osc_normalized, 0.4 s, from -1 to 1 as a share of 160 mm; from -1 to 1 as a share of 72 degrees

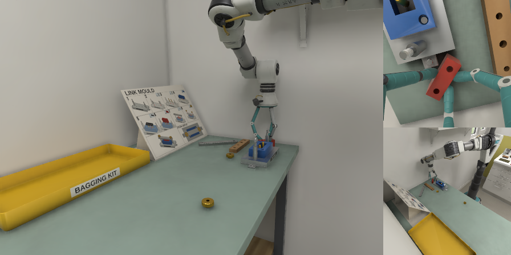R -224 -647 30, 1 0 -100, -50 -87 0, 22, tips 0 -22 199, 11 9 198, -11 10 198. Base. Camera 626 -147 309, -64 -73 -22, -75 66 -4

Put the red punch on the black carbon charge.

[0.004, 0.004, 0.043, 0.000, 0.000, 0.000, 0.92, 0.000, 0.000, 0.000, 0.013, -0.009, 0.005, -0.004, -0.008, -0.003, 0.000, 0.000, 0.000]
